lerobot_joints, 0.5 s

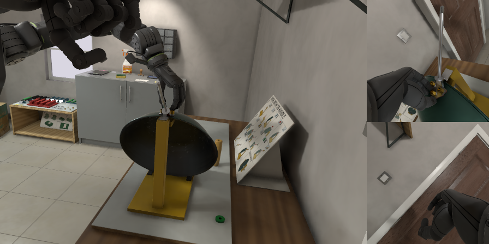R joints 84 63 -56 113 42 -65 50, 602 -278 509, 64 0 -77, 77 0 64, 11, tips 14 23 91, 14 56 92, 5 36 62, -8 34 55, -17 33 50. L joints 121 54 -122 105 87 -47 32, 565 216 316, 0 0 -100, -93 36 0, 13, tips 12 -27 105, 17 -53 105, 3 -52 105, -10 -52 102, -23 -54 91. Torso joints 784. Base. Camera 701 -532 538, -11 94 -33, 99 15 8
{"right_j1.pos": 84.2, "right_j2.pos": 63.1, "right_j3.pos": -55.7, "right_j4.pos": 113.1, "right_j5.pos": 41.9, "right_j6.pos": -64.7, "right_j7.pos": 50.1, "right_grip.pos": 13, "right_thumb_x.pos": 14.3, "right_thumb_y.pos": 22.9, "right_thumb_z.pos": 90.9, "right_index_x.pos": 14.4, "right_index_y.pos": 56.1, "right_index_z.pos": 92.0, "right_middle_x.pos": 5.1, "right_middle_y.pos": 36.2, "right_middle_z.pos": 62.2, "right_ring_x.pos": -7.9, "right_ring_y.pos": 33.5, "right_ring_z.pos": 55.3, "right_little_x.pos": -17.4, "right_little_y.pos": 33.2, "right_little_z.pos": 50.5, "left_j1.pos": 120.9, "left_j2.pos": 54.0, "left_j3.pos": -121.6, "left_j4.pos": 104.5, "left_j5.pos": 87.0, "left_j6.pos": -47.0, "left_j7.pos": 32.0, "left_grip.pos": 16, "left_thumb_x.pos": 12.3, "left_thumb_y.pos": -26.5, "left_thumb_z.pos": 104.7, "left_index_x.pos": 17.2, "left_index_y.pos": -52.8, "left_index_z.pos": 104.5, "left_middle_x.pos": 3.2, "left_middle_y.pos": -51.6, "left_middle_z.pos": 105.1, "left_ring_x.pos": -10.3, "left_ring_y.pos": -52.2, "left_ring_z.pos": 101.8, "left_little_x.pos": -23.4, "left_little_y.pos": -54.0, "left_little_z.pos": 91.3, "t1.pos": 784.4, "forward.pos": 0.0, "left.pos": 0.0, "turn_left.pos": 0.0}

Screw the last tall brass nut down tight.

{"right_j1.pos": 84.2, "right_j2.pos": 63.1, "right_j3.pos": -55.6, "right_j4.pos": 113.2, "right_j5.pos": 41.9, "right_j6.pos": -64.8, "right_j7.pos": 50.1, "right_grip.pos": 13, "right_thumb_x.pos": 14.2, "right_thumb_y.pos": 23.1, "right_thumb_z.pos": 90.8, "right_index_x.pos": 15.0, "right_index_y.pos": 55.3, "right_index_z.pos": 92.0, "right_middle_x.pos": 5.0, "right_middle_y.pos": 36.3, "right_middle_z.pos": 62.3, "right_ring_x.pos": -8.0, "right_ring_y.pos": 33.6, "right_ring_z.pos": 54.9, "right_little_x.pos": -17.7, "right_little_y.pos": 33.2, "right_little_z.pos": 49.8, "left_j1.pos": 124.2, "left_j2.pos": 48.3, "left_j3.pos": -123.5, "left_j4.pos": 107.7, "left_j5.pos": 74.5, "left_j6.pos": -59.3, "left_j7.pos": 68.5, "left_grip.pos": 18, "left_thumb_x.pos": 12.3, "left_thumb_y.pos": -26.4, "left_thumb_z.pos": 104.7, "left_index_x.pos": 17.9, "left_index_y.pos": -54.3, "left_index_z.pos": 106.4, "left_middle_x.pos": 3.3, "left_middle_y.pos": -51.1, "left_middle_z.pos": 105.2, "left_ring_x.pos": -10.3, "left_ring_y.pos": -52.2, "left_ring_z.pos": 101.8, "left_little_x.pos": -23.4, "left_little_y.pos": -54.1, "left_little_z.pos": 91.2, "t1.pos": 784.1, "forward.pos": -0.1, "left.pos": -0.2, "turn_left.pos": 0.0}
